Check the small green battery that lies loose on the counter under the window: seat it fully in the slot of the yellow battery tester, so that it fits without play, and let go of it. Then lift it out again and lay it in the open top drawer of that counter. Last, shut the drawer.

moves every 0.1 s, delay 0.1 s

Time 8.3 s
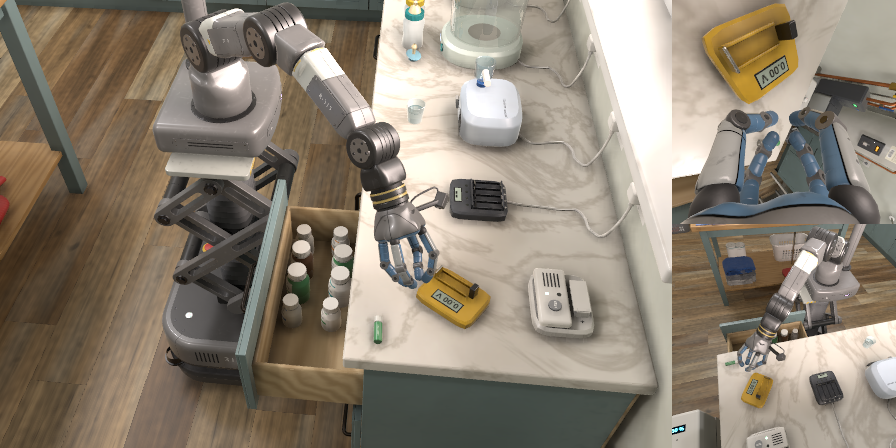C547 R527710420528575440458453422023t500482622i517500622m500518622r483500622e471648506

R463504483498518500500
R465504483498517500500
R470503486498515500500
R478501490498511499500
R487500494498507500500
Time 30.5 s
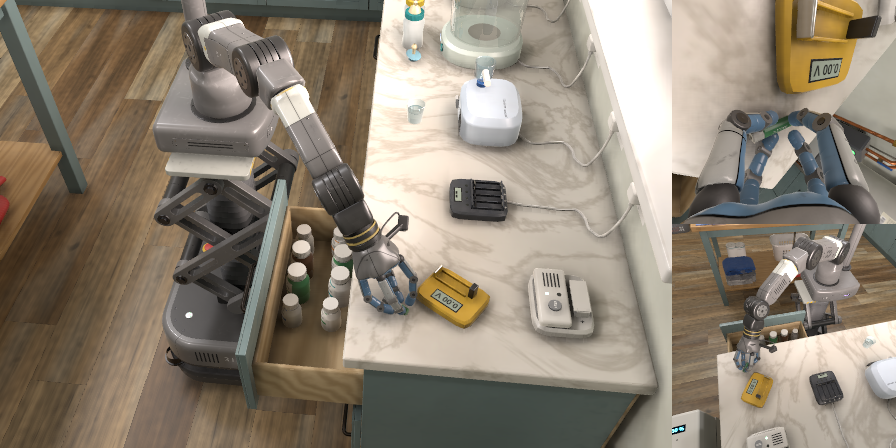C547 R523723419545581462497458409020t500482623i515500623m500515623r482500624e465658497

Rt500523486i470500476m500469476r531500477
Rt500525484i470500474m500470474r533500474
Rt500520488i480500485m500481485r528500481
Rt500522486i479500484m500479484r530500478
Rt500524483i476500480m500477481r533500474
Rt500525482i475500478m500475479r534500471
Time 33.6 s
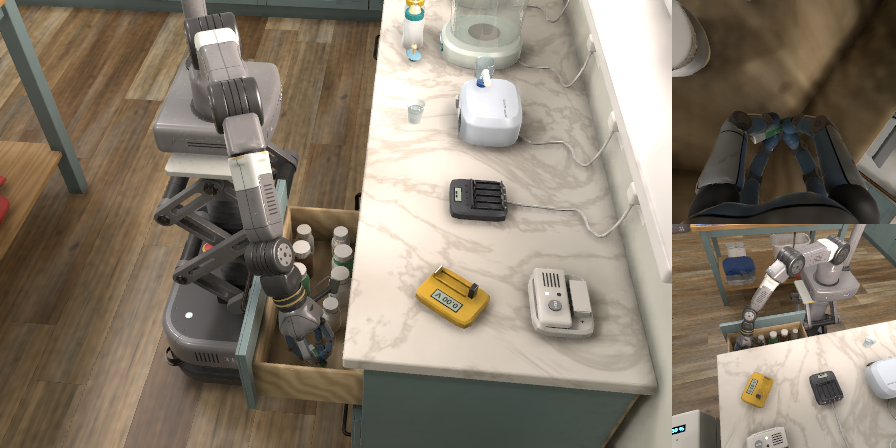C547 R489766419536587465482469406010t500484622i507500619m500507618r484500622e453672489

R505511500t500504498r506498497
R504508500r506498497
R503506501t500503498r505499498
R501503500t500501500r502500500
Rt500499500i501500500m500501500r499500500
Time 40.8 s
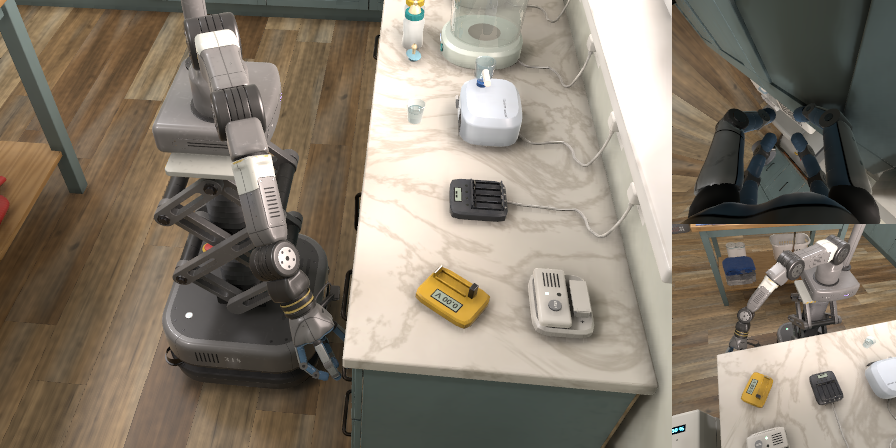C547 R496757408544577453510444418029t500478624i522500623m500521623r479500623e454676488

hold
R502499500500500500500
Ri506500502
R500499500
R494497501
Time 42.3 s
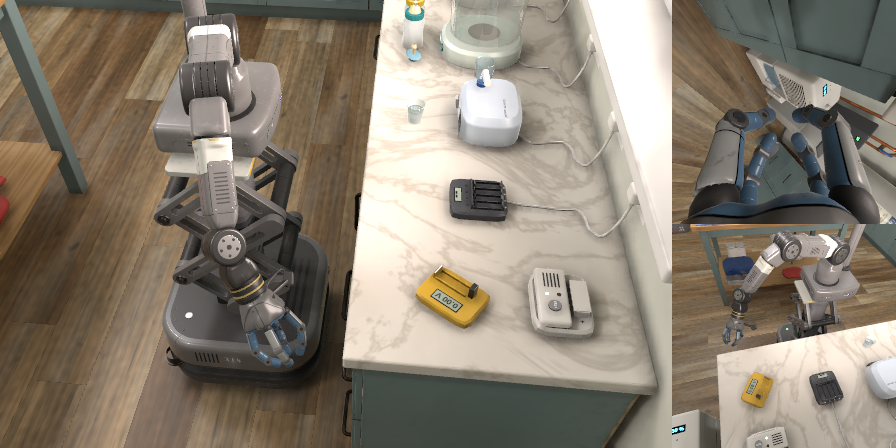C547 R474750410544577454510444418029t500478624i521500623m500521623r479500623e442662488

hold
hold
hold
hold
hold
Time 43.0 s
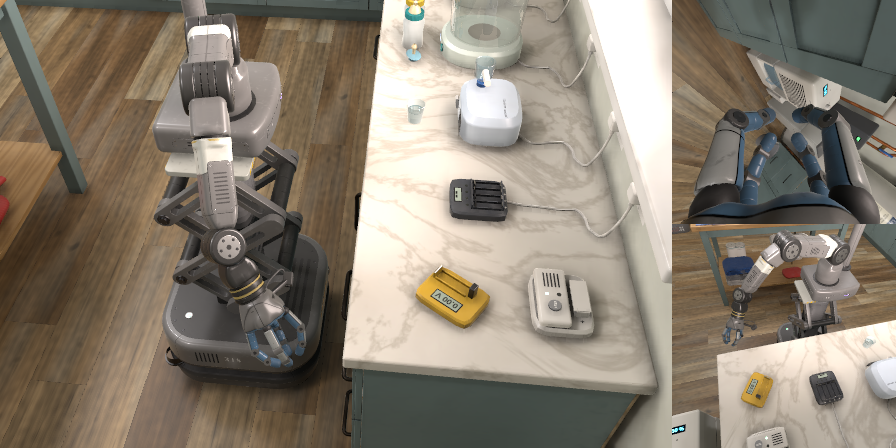C547 R474750410544577454510444418029t500478624i521500623m500521623r479500623e442662488

done
